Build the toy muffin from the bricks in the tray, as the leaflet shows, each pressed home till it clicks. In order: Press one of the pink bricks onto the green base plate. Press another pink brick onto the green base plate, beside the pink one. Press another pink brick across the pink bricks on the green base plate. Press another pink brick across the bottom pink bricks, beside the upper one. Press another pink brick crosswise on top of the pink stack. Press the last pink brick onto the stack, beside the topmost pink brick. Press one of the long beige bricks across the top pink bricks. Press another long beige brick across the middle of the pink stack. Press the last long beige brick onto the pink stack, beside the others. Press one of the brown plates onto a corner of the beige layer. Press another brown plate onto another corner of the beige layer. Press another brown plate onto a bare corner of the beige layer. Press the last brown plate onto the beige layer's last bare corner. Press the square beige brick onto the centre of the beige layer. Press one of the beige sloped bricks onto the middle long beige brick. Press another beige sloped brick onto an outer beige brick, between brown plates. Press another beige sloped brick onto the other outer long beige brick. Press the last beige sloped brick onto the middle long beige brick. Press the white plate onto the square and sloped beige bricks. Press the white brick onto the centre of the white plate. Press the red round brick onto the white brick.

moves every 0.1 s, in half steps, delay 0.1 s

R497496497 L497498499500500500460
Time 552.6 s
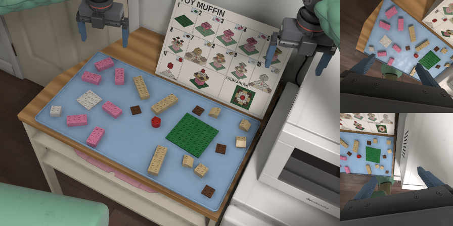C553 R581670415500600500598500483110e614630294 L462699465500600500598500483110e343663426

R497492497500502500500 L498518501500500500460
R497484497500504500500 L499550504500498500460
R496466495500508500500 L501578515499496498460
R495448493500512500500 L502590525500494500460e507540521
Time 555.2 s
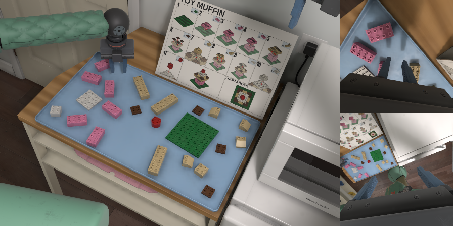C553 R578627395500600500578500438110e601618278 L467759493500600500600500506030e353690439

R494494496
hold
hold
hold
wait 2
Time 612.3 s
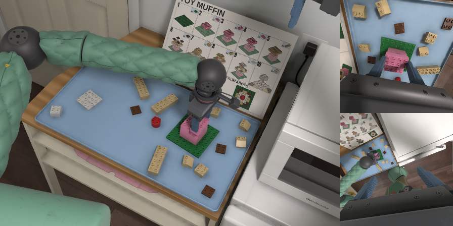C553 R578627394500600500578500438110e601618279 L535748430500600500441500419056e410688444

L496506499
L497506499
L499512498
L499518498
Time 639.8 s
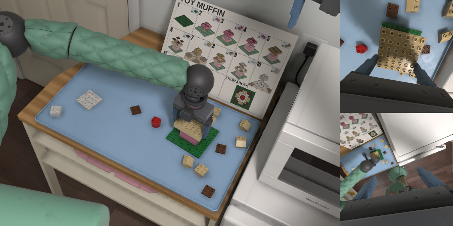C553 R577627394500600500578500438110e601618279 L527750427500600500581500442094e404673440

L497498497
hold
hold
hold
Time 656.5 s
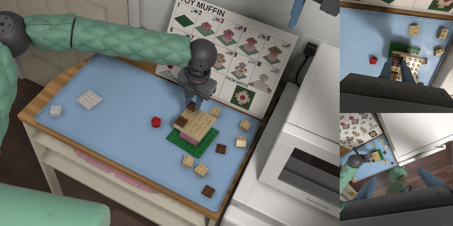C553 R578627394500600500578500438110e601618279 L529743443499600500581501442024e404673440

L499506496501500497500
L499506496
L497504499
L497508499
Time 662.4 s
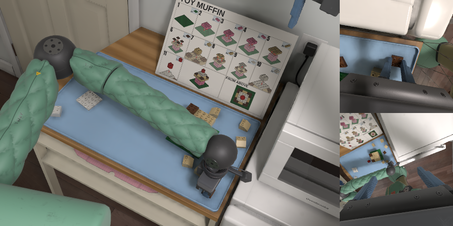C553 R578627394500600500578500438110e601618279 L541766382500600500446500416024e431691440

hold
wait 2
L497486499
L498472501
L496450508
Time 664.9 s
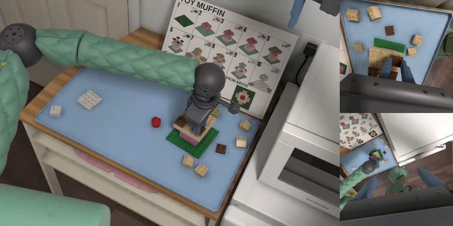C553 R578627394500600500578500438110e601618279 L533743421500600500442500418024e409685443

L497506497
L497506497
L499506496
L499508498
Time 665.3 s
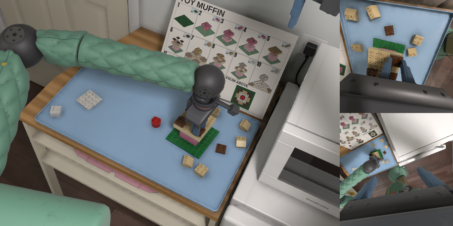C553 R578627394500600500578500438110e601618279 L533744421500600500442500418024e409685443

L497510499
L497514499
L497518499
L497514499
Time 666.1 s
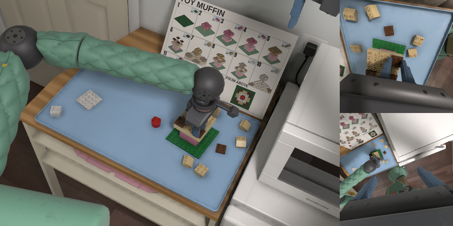C553 R578627394500600500578500438110e601618279 L533746421500600500442500418024e409687443

hold
hold
L497496497
hold
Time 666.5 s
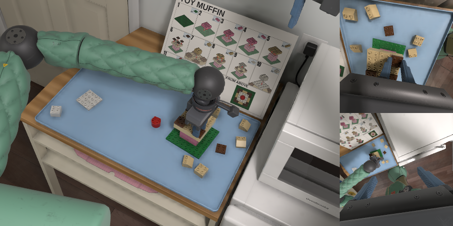C553 R578627394500600500578500438110e601618279 L533746421500600500442500418024e409687444

hold
hold
L497496499500500500510
L497496499500500500507
hold
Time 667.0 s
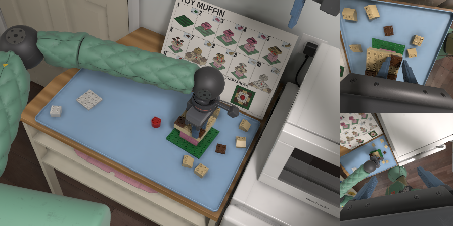C553 R578627394500600500578500438110e601618279 L533745420500600499442500418034e409687443

hold
hold
hold
hold
hold
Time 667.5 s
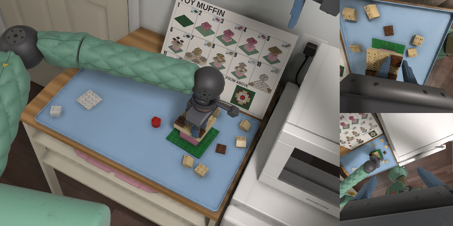C553 R578627394500600500578500438110e601618279 L533746420500600499442500418031e409687443

hold
L497486499
L499474498
L504462499502498499500
L511458496500494500500
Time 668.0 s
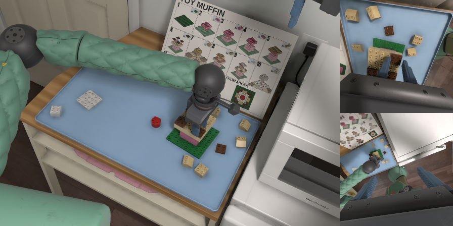C553 R578627394500600500578500438110e601618279 L533741421500600500443500418031e409685443

L526470495500486500500
L539492495500478500500
L551516495500472500500e558502490
L557538495500468500500
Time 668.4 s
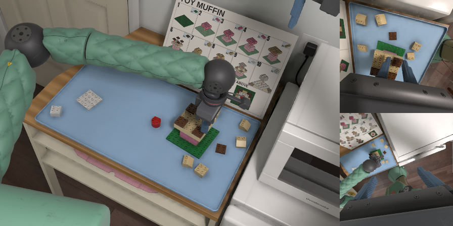C553 R578627394500600500578500438110e601618279 L540738420500600500453500412031e414683442

L555562493502470499500
L545578495502476499500
L530578496500482500500e544544499
L516566498499490498500e530536500
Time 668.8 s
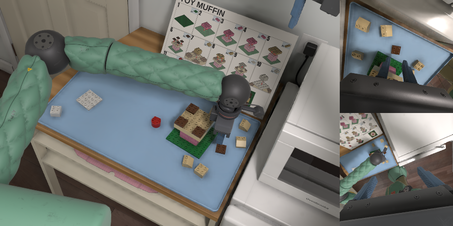C553 R578627394500600500578500438110e601618279 L551753419499600500471500404031e426687440

L506546498e520532502
L501526496
L499510496502500499500
L497502499
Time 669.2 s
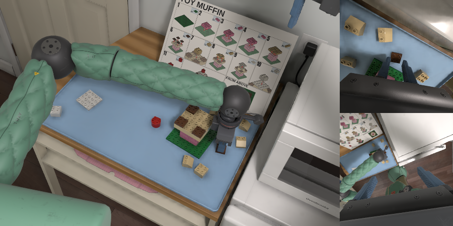C553 R577627394500600500578500438110e600618279 L553762419500600500474500403031e429693441

hold
hold
hold
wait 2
L500504500
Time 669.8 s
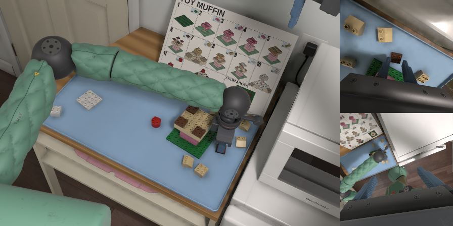C553 R578627394500600500578500438110e600618279 L553762419500600500474500403031e429693441

L500510500500498500500
L500512500
L499510498
L497508499
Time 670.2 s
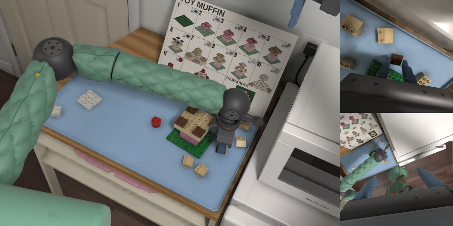C553 R578627394500600500578500438110e600618279 L553765419500600500475500403031e430694441

L497504499
hold
L499498498500500500481
hold
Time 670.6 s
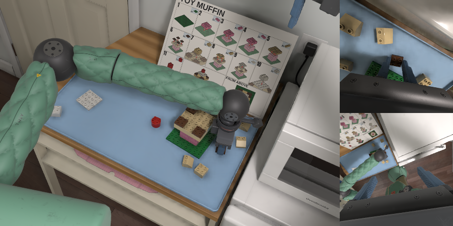C553 R578627394500600500578500438110e600618279 L553766419500600500475500403031e430695441

hold
hold
hold
hold
L497486499
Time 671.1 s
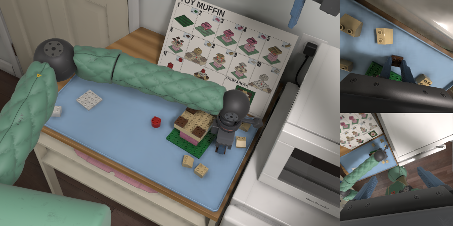C553 R578627394500600500578500438110e600618279 L553766419500600500475500403024e430695441

L497472499
L497448499e502480495
L496430501500502500500e502470493
L492414507500506500500e495466493
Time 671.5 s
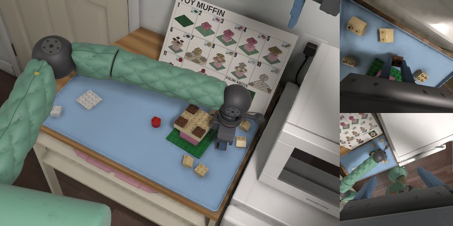C553 R578627394500600500578500438110e600618279 L553759420500600500475500403024e429692440

L486412514500512500500e490470495
L478430522500518500500e483482500
L473448533500524500500e476492504
L469472538500528500500
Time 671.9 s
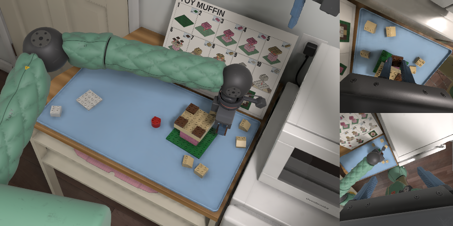C553 R578627394500600500578500438110e600618279 L549742425500600500463500407024e424684440

L467488539500528500500
L470498534500526500500
L475500526500520500500
L483504517500514500500
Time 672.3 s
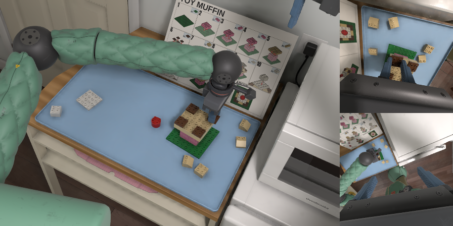C553 R578627394500600500578500438110e600618279 L544741432500600500447500415024e418685442

L489506510500508500500
hold
L497498499502502499500
hold
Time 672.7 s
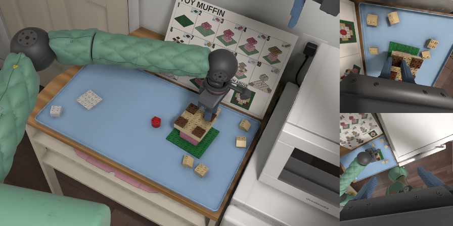C553 R578627394500600500578500438110e601618279 L542742434500600500443499418024e416687443

L497496499
hold
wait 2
L500502500
L500506500500498500500
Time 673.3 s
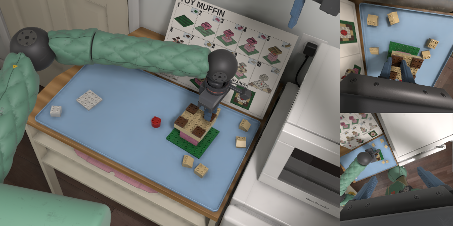C553 R578627394500600500578500438110e601618279 L542742434500600500442500418024e416687442

L500508500
L497506499
L497508499
L497510499
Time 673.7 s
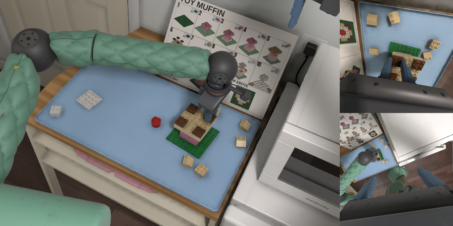C553 R578627394500600500578500438110e601618279 L542744434500600500443500418024e416688443

L497514499
L497518499e509512501
L497516499
hold
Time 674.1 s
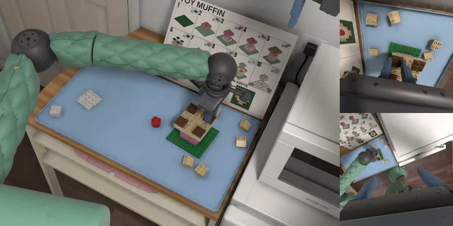C553 R578627394500600500578500438110e601618279 L543746434500600500443500418024e416689443

L497506499
L497498497
hold
hold
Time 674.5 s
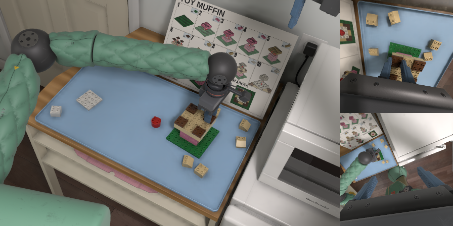C553 R578627395500600500578500438110e601618279 L543746434500600500443500418024e416689443

hold
L497496497
hold
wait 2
L497496499500500500510
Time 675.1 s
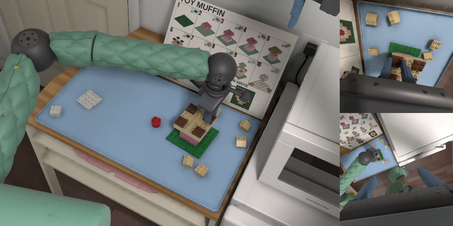C553 R578627394500600500578500438110e601618279 L542746434500600500443500418024e416689443

L497496499500500500507
hold
hold
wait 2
L497486499
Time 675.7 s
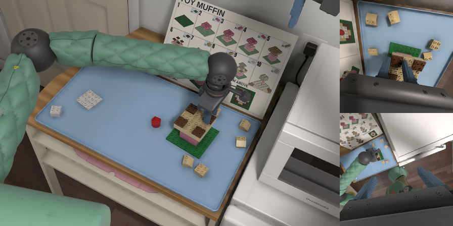C553 R578627394500600500578500438110e601618279 L542745434500600500443500418031e416689443

L497474497500500500510
L496456489
L494444477500502500500
L490454459
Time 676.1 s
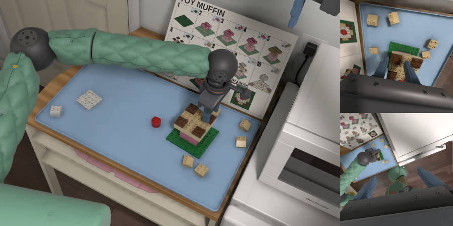C553 R578627394500600500578500438110e601618279 L542741433500600500443500418041e416686442

L485474440500504500500e502484495
L482502417500506500500e503492497
L478528402500506500500e509510501
L478558402500506500500e513530506
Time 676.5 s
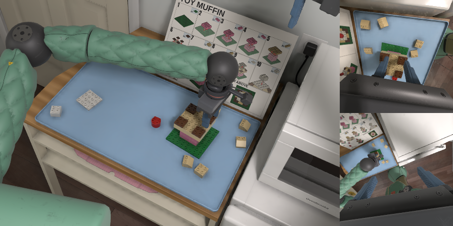C553 R578627394500600500578500438110e601618279 L540735421500600500441500419041e415682441

L478578408500506500500e515538507
L484580429498504501500e517540507
L488574447498504501500e517540507
L491554469
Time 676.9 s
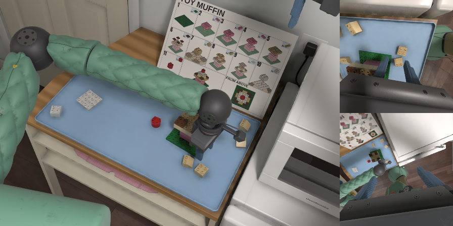C553 R578627394500600500578500438110e600618279 L536750402500600500438500422041e417687442

L495532485
L496514495
hold
hold
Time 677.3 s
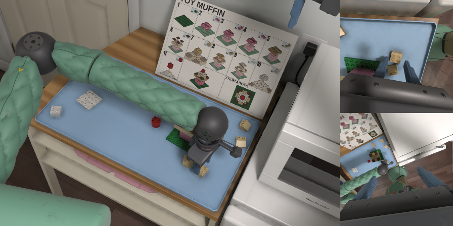C553 R578627394500600500578500438110e601618279 L535759398500600500437500423041e418691443

hold
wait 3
L501504497
L504514499
L504522499
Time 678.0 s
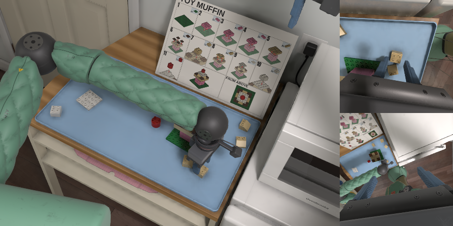C553 R578627394500600500578500438110e601618279 L535760398500600500437500423041e418692443

L499524498
L497522499
L497516499
hold
